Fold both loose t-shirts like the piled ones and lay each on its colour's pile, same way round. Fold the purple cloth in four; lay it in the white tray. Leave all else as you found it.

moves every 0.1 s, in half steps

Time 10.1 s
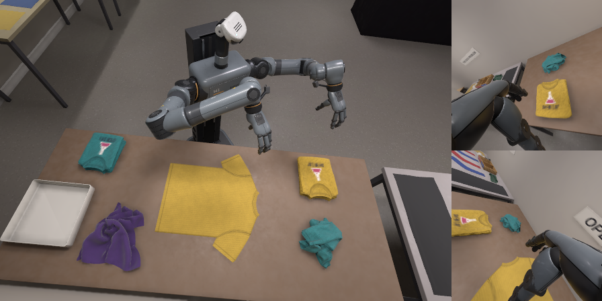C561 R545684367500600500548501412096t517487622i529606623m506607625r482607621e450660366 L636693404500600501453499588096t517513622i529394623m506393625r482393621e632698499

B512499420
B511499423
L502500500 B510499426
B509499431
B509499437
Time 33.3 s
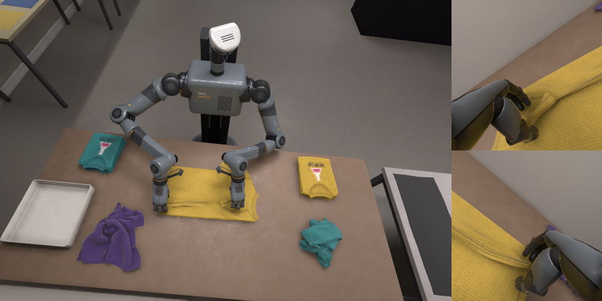C561 R446765323500600500492500400043t517517624i526577625m506577625r485577621e388718416 L529764326500600500487500599043t517483624i526423625m506423625r485423621e589747407

R501506512 L498508520e509502511
R501502522 L494502534
R503500529e488490515 L493500541
R502500530 L493500545
R502500530 L495500544
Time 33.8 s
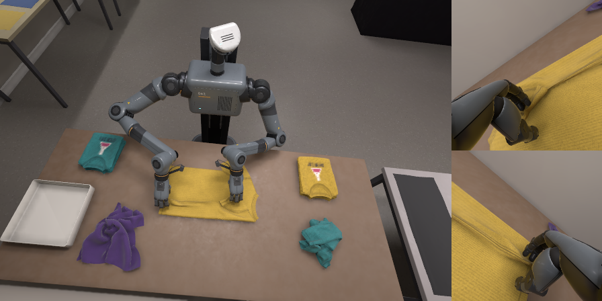C561 R447765329500600499492499400043t517517624i526577625m506577625r485577621e386716420 L527764336500600500487500599043t517483624i526423625m506423625r485423621e591749412

R501500528 L495500542
R503500529 L493500539
R503500529 L494498536
R500498530 L496498536
R501496528 L496498536
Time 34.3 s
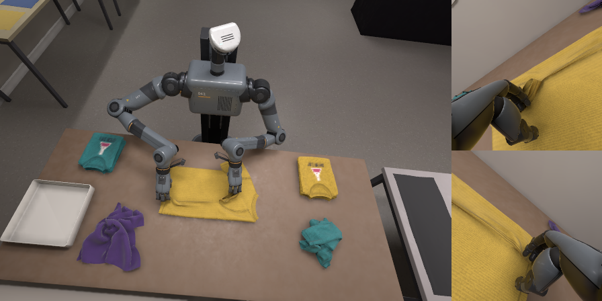C561 R447765337500600499492499400043t517517624i526577625m506577625r485577621e384715425 L526764346500600500487500599043t517483624i526423625m506423625r485423621e593751417

R501498524 L495498530
R502498518 L496498520
L499498510
hold
hold
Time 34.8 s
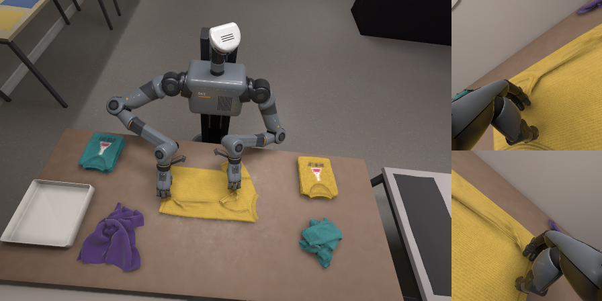C561 R448765340500600500492500400043t517517624i526577625m506577625r485577621e382714427 L525764350500600500487500599043t517483624i526423625m506423625r485423621e593752419

hold
hold
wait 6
R500494500 L500494500e504490496
R500484500e498480500 L500484500e504480496
R500472500e498468500 L500472500e502470500
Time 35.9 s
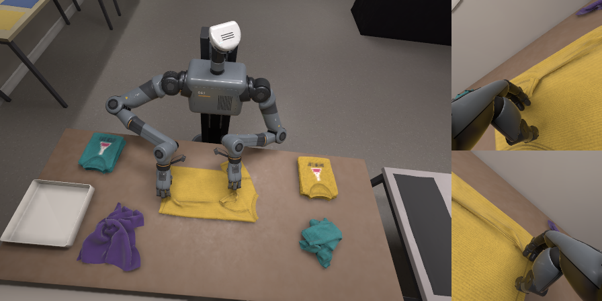C561 R448762340500600500492500400043t517517624i526577625m506577625r485577621e382713427 L525761350500600500487500599043t517483624i526423625m506423625r485423621e593750419

R500460502e500460500 L500462500e500462500
R500450502e498454500 L500450500e498458498
R500446500e498452500 L500446500e496458496
R500452500e500456500 L500452500e498458498
R500458500e500458500 L500458500e502458500
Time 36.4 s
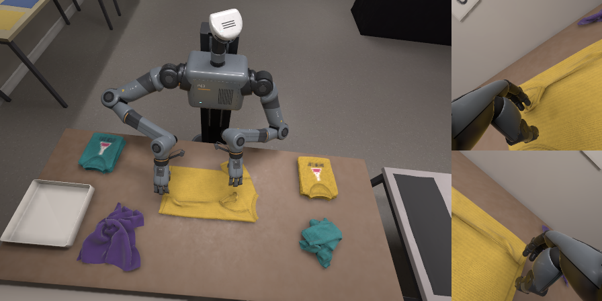C561 R447749340500600500492500400043t517517624i526577625m506577625r485577621e382701427 L525748350500600500487500599043t517483624i526423625m506423625r485423621e593739418

R500460500e500460500 L502460500e502458500
R500458500e500458500 L502458500e500458500
R500458500e500458500 L500458500e500458500
R500458500e500458500 L500458502e500458500
R500458500e500458500 L500458500e500458500
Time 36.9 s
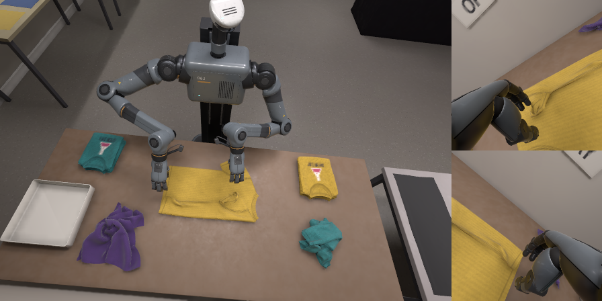C561 R447738340500600500492500400043t517517624i526577625m506577625r485577621e382689427 L525737350500600500487500599043t517483624i526423625m506423625r485423621e593727418

R500460500e500460500 L500460500e500460502
R502460500e500460500 L500460500e500460500
R502462500e500462500 L500462500e502460502
R500460502e500460502 L500460500e502458502
R498458502e500458502 L500460500e500458502
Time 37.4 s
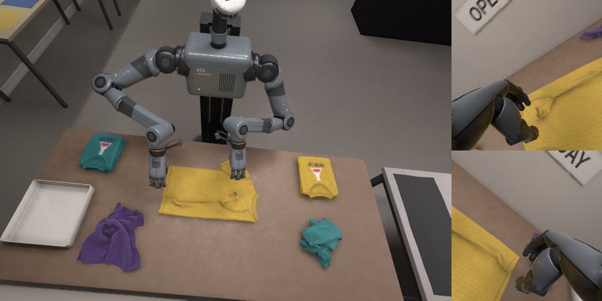C561 R448728340500600500492500400043t517517624i526577625m506577625r485577621e382678427 L525727350500600500487500599043t517483624i526423625m506423625r485423621e593716418

R500462500e500458500 L500462502e502458502
R500474500e502466500 L500472502e504462504
R500486500e502480500 L500484500e504476504
hold
hold
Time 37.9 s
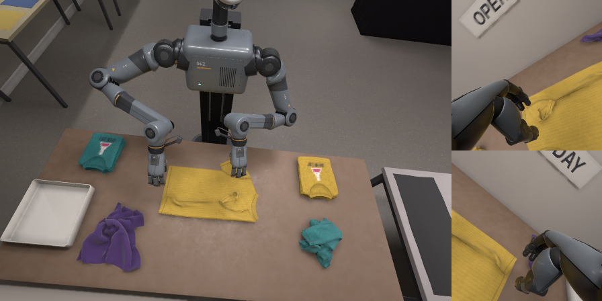C561 R448722340500600500492500400043t517517624i526577625m506577625r485577621e382671427 L525721350500600500487500599043t517483624i526423625m506423625r485423621e593708419

hold
hold
hold
R502510518i500499500m500499500 L504508517500496500500i500501500m500501500r500501500
R504524537t500502500i500498500m500498500r500498500 L510520537500492500500t500498500i500502500m500502500r500502500
R503538557t500505500i500497500 L513534558500486500500t500495500
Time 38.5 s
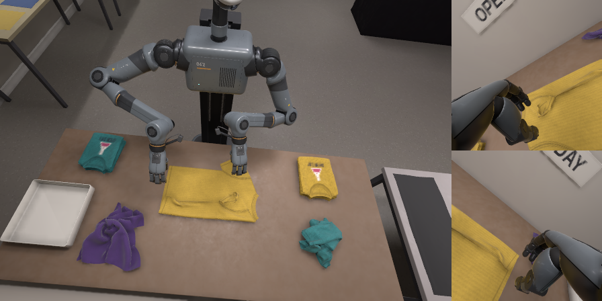C561 R448726345500600500492499400041t517518624i526575625m506576625r485576621e382672430 L527724355500600500483500599041t517482624i526425625m506424625r485424621e594709422

R504550569t500502500i500497500m500498500r500498500 L516544570500484500500t500497500m500502500r500502500
R504558571t500504499i500497499r500498500 L516552570500482500500t500496500i500502500r500502500
R504562565t501509499i499494499m500496499r500496500 L512556566500482500500t500491498i500506499m500504499r500503500e517502562
R504564555t501500500i500499500m500499500 L509560557500482500500t500498500i500503500m500503500r500503500e512500554
R504564549502498498500t500505500i500496500m500497500r500497500 L508564549502482500500t500495499i500502500m500502500r500503500e506502551
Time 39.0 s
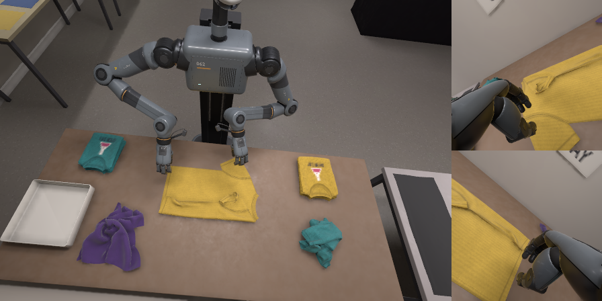C561 R449742362500600499492499400031t517524623i526570624m506573624r485572621e380676441 L530739373500600499467501595030t517475623i526429624m506428624r485428621e599711439

R503566541t499499500i500500501 L505566543502484500500t500502501m500501501e501502546
R502568536t500502500i500498500m500499500r500498500 L504570539500484500500t500498500i500501500m500501500r500502500e497502540
R502570530t501508498i500495499m500497499 L500574534500488500500t501492498i500505499m500503499e496502534
R501570522t500499501i500498500m500499500 L497574528500490500500t500501500i500499500m500501499r500502500e495502526
R500558514t500502500i500498500m500498500r500499500 L496564520500494500500t500498500i500501500m500502500r500501500
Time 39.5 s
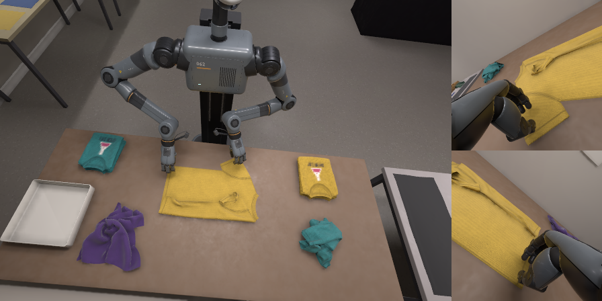C561 R450760370500600500492500400024t517528623i525566625m506570624r485569621e383683448 L531758382500600499457501590025t517472623i526431624m506431624r485431621e599711450

R501542510t499496501i500503500 L497550512500496500500t499505501i500500501
R500522504i500502500 L497526506t500499500i500500501m500499500
R500508502 L500508502t500503500i500501500m500500501
Lm500500501
Lm500501500
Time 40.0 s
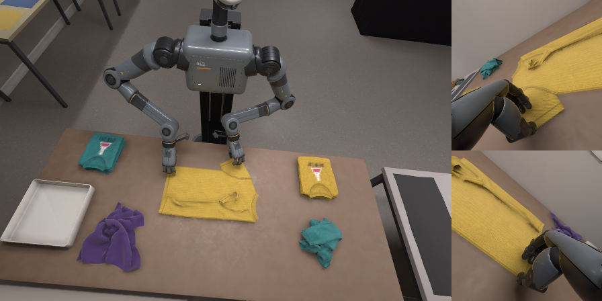C561 R450764371501600500492500400027t517525623i525568625m506569624r485569621e385686449 L530763383500600499456500590027t517475623i525432624m506431625r485431621e598712451

hold
R500502500 L500502500
R500504500498500502500 L500504500498500498500
R500508500496500502500 L498508502496500498500
R500512500494500499500 L498512504494500497500
R502512500494500499500 L498512504494500497500
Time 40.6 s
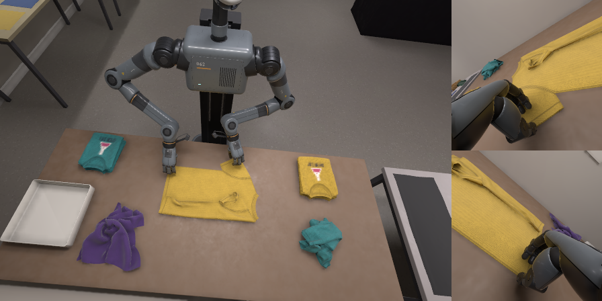C561 R450766371500600498492498400027t517525623i525568625m506569624r485569621e385687450 L530765383501600497456503590027t517475623i525432624m506432625r485431621e597712452

R502512500494500501500e504506502 L498512504496500498500
R500510500494500501500 L498510502496500498500
R500508500 L498508502
L500504500498498500500
hold
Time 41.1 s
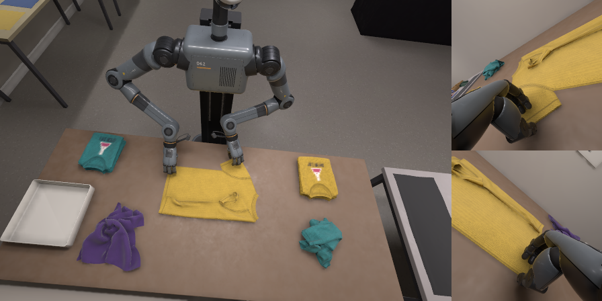C561 R450767371500600494493494400027t516525623i525568625m506569624r485569621e386688451 L530767384503600493455507589027t517475623i525432624m506432625r485431621e596712452

R498510500t501500500 L500500498500500500500
hold
Rt502501501
R498508500 L498502498
L498504498
R498506500 L500506498
Rt502502500i500498500m500498500r500498500 Lt500499500i500501500m500502500r500502500
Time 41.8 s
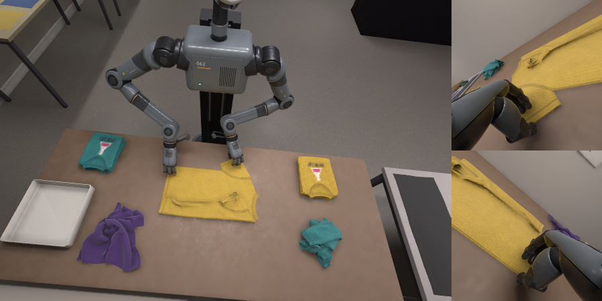C561 R450767371500600494493494400027t516525624i525568625m506569624r485569621e386688451 L530768384503600493456507589027t517475623i525432624m506432625r485431621e596712452

R500506498t501505499m500499500r501494500 L500504498t500496500m500501500r501506500
R500506496t501510498i500496499m500498500 L502504496t501487498i500506499m500503499
R499506494t501516496i499493498m500497499 L503504494t502477494i499512497m500506498
R499504494t502520494i499490497m500495498r500498500 L503504494t503475491i499514496m500508497r500503500
R499502494t502520493i499489497m500494498r500498500 L502500496t502482493i499511497m500508498r500503500
